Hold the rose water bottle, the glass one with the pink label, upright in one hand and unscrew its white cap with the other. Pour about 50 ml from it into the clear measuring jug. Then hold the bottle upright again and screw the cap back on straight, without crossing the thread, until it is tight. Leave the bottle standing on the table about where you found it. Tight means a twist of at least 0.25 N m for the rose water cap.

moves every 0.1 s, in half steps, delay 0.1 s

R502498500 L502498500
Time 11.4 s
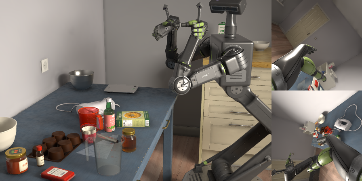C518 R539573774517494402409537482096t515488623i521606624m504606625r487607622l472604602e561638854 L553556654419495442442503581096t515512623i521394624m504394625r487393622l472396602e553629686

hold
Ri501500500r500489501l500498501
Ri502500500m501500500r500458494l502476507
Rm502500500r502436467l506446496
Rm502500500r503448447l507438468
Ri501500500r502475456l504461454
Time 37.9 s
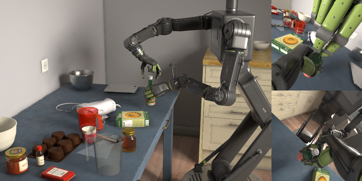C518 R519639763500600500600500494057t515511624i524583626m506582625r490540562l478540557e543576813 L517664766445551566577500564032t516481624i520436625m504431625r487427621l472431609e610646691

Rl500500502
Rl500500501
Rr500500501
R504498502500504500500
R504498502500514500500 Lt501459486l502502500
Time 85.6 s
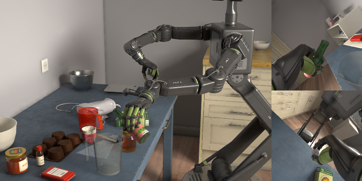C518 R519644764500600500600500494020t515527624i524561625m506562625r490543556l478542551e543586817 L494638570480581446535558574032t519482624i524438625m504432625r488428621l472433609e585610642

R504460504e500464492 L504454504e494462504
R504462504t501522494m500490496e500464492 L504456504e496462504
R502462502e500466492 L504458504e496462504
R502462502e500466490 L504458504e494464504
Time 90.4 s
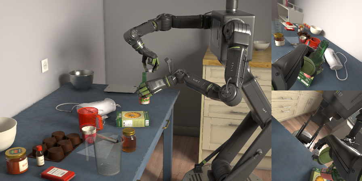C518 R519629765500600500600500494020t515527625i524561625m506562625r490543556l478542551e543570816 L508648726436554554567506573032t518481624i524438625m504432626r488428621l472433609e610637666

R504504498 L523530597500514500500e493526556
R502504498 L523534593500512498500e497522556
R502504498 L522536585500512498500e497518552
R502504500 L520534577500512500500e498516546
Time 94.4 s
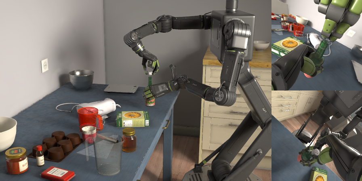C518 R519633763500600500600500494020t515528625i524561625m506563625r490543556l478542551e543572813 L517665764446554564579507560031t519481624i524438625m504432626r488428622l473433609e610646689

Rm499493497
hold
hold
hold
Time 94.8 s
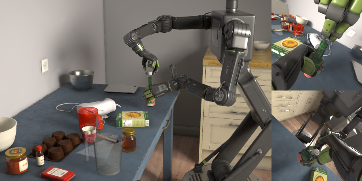C518 R519633763500600500600500494020t516527625i523562625m506562625r490543556l478542551e543572813 L517665764446554564579507560031t519481624i524438625m504432626r488428622l473433609e610646689

Rt501516495m500493497
hold
hold
hold
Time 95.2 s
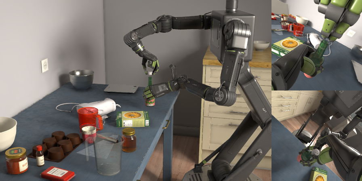C518 R519633762500600500600500494020t516527625i523562625m506562625r490543556l478542551e543572813 L517665764446554564579507560031t519481624i524438625m504432626r488428622l473433609e610646689

Rt500516496
hold
hold
hold
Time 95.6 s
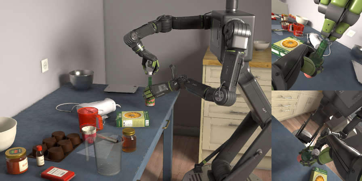C518 R519633762500600500600500494020t515527624i523562625m506562625r490543556l478542551e543572813 L517665764446554564579507560031t519481624i524438625m504432626r488428622l473433609e610646689

R502502500
R502506500
R502512500
R504514502
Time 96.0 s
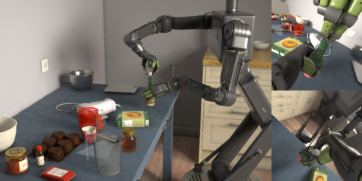C518 R519633762500600500600500494020t515527625i523561625m506562625r490543556l478542551e543573813 L517665764446554564579507560031t519481624i524438625m504432626r488428622l473433609e610646689

R504514502
R504512502
R502512500
R502510500
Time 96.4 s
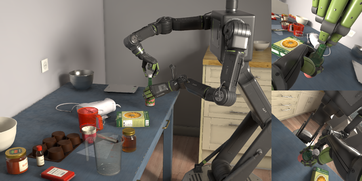C518 R519637763500600500600500494020t515527625i523561625m506562625r490543556l478542551e543575813 L517665764446554564579507560031t519481624i524438625m504432626r488428622l473433609e610646689

R502508500
Rt500517496
R504500500
hold
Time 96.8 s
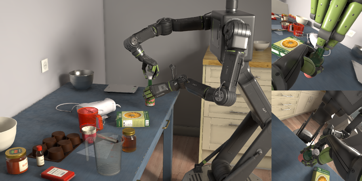C518 R519639762500600500600500494020t515527625i523562625m506563625r490543556l478542551e543576812 L517665764446554565579507560031t519481624i524438625m504432626r488428622l473433609e609646689

hold
hold
hold
hold
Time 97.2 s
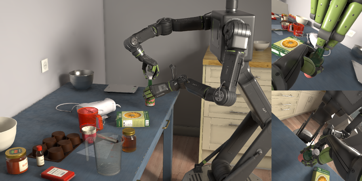C518 R519639762500600500600500494020t514527625i523562625m506563625r490543556l478542551e543576812 L517665764446554565579507560031t519481624i524438625m504432626r488428622l473433609e610646689

hold
Lr500506498l500502499
hold
hold
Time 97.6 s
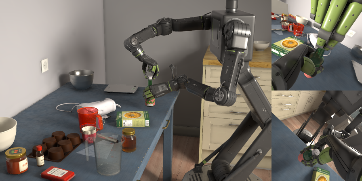C518 R519639762500600500600500494020t514527625i523562625m506563625r490543556l478542551e543576812 L517665764446554565579507560031t519481624i524438625m504432626r488428622l472433609e610646689

hold
hold
hold
hold
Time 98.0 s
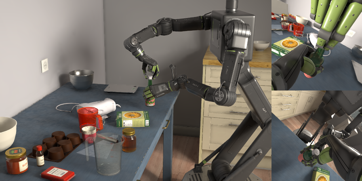C518 R519639762500600500600500494020t514527625i523562625m506563625r490543556l478542551e543576812 L517665764446554565579507560031t519481624i524438625m504432626r488428621l472433609e610646688

hold
hold
hold
hold
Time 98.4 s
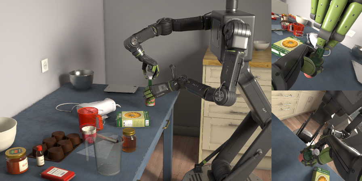C518 R519639762500600500600500494020t514527625i523562625m506563625r490543556l478542551e543576812 L517665764446554565579507560031t519481624i524438625m504432626r488428621l472433609e610646688

hold
hold
hold
hold
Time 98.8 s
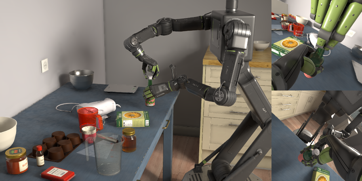C518 R519639762500600500600500494020t514527625i523562625m506563625r490543556l478542551e543576812 L517665764446554565579507560031t519481624i524438625m504432626r488428621l472433609e610646688

hold
hold
Rt499516495i499492498
hold
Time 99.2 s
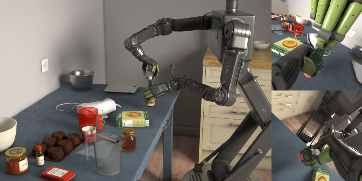C518 R519639762500600500600500494020t514527625i523562625m506563625r490543556l478542551e543576812 L517665764446554565579507560031t519481624i524438625m504432626r488428621l472433609e610646688

hold
hold
hold
hold
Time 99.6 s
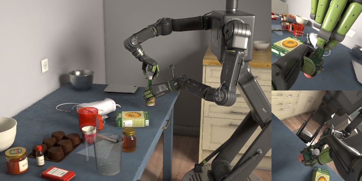C518 R519639762500600500600500494020t514527624i524561625m506563625r490543556l478542551e543576812 L517665764446554565579507560031t519481624i524438625m504432626r488428621l472433609e610646689

hold
hold
hold
hold
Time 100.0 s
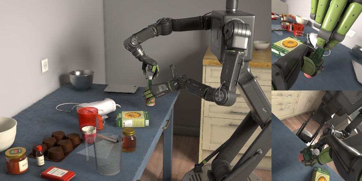C518 R519639762500600500600500494020t514527624i524561625m506563625r490543556l478542551e543576812 L517665764446554565579507560031t519481624i524438625m504432626r488428621l472433609e610646689

hold
Rt501516496i499492497m500492497
hold
Lt501455483r501506499l502502500
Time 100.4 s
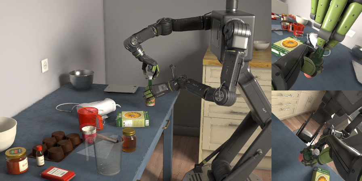C518 R519639762500600500600500494020t514527624i524561625m506563625r490543556l478542551e543576812 L517665764446554565579507560031t519481624i524438625m504432626r488428621l472433609e610646689

hold
hold
hold
hold
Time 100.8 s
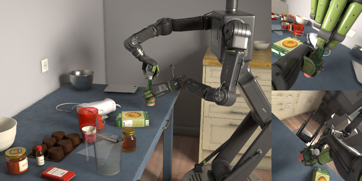C518 R519639762500600500600500494020t514527624i524561625m506563625r490543556l478542551e543576812 L517665764446554565579507560031t519481624i524438625m504432626r488428622l473433609e610646689

hold
hold
hold
hold
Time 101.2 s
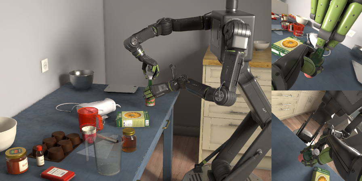C518 R519639762500600500600500494020t514527624i524561625m506563625r490543556l478542551e543576812 L517665764446554565579507560031t519481624i524438625m504432626r488428622l473433609e610646689

hold
hold
hold
hold
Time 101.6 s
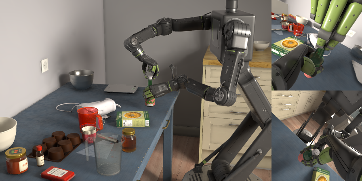C518 R519639762500600500600500494020t514527624i524561625m506563625r490543556l478542551e543576812 L517665764446554565579507560031t519481624i524438625m504432626r488428622l473433609e610646689

hold
hold
hold
hold
